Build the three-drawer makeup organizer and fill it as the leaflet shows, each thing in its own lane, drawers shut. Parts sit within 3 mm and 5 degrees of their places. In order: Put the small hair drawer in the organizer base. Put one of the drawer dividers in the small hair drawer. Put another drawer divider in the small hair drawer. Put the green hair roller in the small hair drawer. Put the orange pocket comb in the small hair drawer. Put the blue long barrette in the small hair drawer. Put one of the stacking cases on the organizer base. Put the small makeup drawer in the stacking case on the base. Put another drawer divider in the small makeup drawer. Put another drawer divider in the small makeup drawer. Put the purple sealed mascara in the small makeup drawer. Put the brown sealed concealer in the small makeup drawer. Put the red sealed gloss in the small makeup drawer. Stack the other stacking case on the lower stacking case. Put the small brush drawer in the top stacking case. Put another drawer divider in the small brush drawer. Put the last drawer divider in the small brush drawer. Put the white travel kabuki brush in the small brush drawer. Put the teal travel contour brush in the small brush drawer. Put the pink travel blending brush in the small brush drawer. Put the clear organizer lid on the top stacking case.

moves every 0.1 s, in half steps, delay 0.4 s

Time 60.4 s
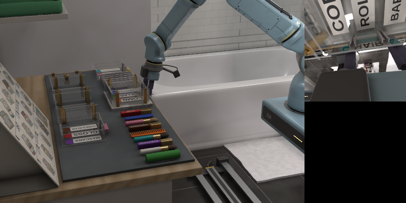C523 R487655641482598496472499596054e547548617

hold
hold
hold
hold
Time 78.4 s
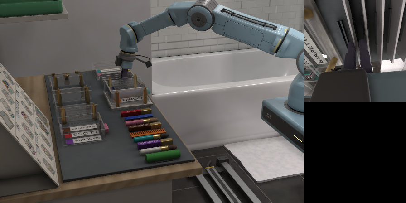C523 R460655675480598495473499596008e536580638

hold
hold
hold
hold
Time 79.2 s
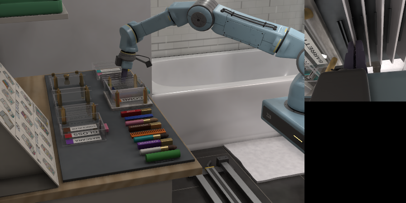C523 R460655675479598495473499596001e536580638

R503434493
R503422487
R507424466500500502500
R513434444501500504500
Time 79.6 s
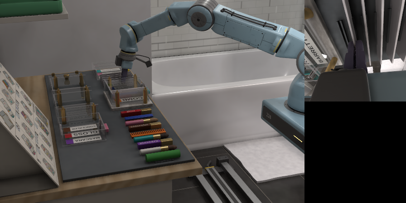C523 R460654675480598495473499596001e537579638

R519458423499498504500
R521482412497500505500
R521504412499500504500
R518516421499500504500
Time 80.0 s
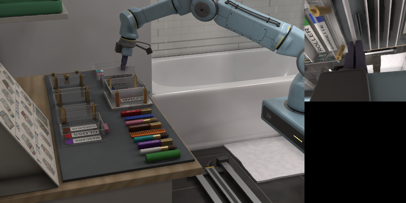C523 R461639671479598495473499596001e540569634

R512524449499500504500
R507524474
R502516491
hold
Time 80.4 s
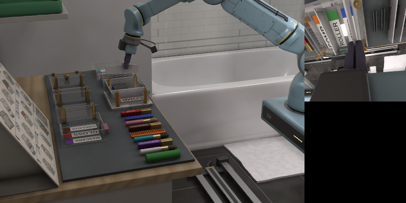C523 R465634654475597494473499596001e545553623

hold
hold
hold
hold
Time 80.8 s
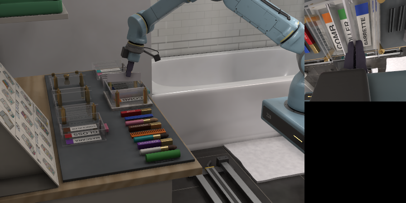C523 R467639646473596494473498596001e545551620

hold
hold
hold
hold
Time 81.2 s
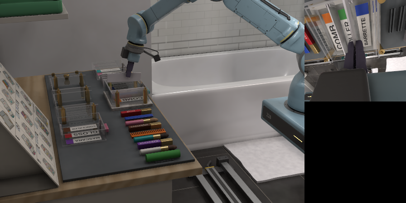C523 R467639646473596494473499596001e545551620

hold
hold
hold
hold
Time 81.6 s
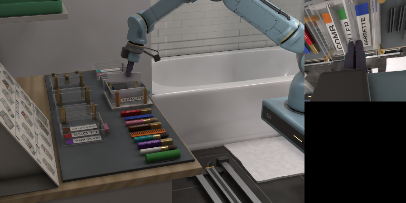C523 R467639646473596494473499596001e545551620

hold
hold
hold
hold
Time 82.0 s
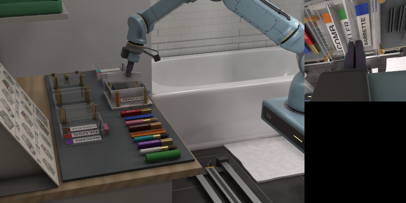C523 R467639646473596494473499596001e545551620

hold
hold
hold
hold
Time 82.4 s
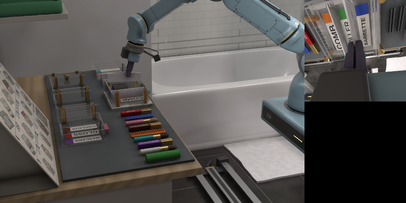C523 R467639646473596494473499596001e545551620

hold
hold
hold
hold
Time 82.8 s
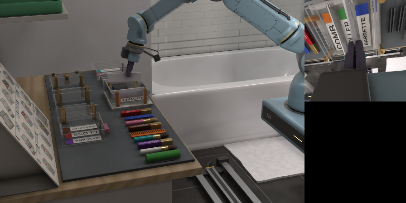C523 R467639646473596494473499596001e545551620

hold
R504508501
R507516503
R509518502
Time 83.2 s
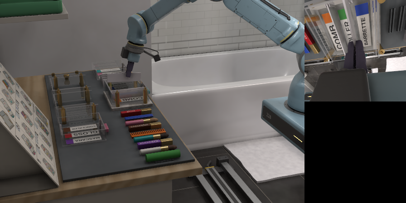C523 R467639646473596494473499596001e545551620

R509516502
R506516501501502496500
R502518502502502491500
R498516498502500491500
